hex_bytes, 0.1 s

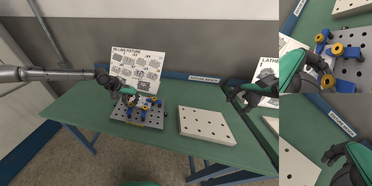R 408 296 262, 0 100 0, 14 0 99, 50, tips 15 15 124, 24 79 125, 6 79 125, -10 40 66, -22 39 60. L -47 381 347, -1 100 0, -89 -1 -46, 23, tips 17 -28 124, 24 -65 125, 6 -67 125, -10 -43 56, -22 -42 51. Base. Head -2 35. Camera 472, 0 66 76, 100 0 0

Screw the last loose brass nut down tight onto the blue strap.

8008008008008008007B68008008008008008008008008008008008008008008008008008008018039CEE8F800800800800800800800800800800800800800800800800800800800800
